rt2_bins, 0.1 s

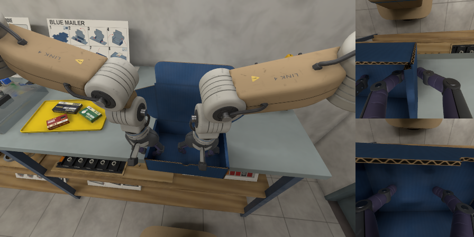R 383 -23 871, 21 6 -98, 0 100 6, 66, tips 0 -42 146, 0 41 147. L 361 130 879, 14 -7 -99, 1 100 -7, 3, tips 0 10 143, 0 -10 143. Base. Head 6 47. Camera 100 12 1345, 68 7 -73, 11 -99 0

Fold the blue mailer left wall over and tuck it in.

0 128 128 128 128 128 128 111 128 129 128 128 128 128 128 128 128 123 128 128 255 128 126 128 128 129 129 128 128 128 128 128
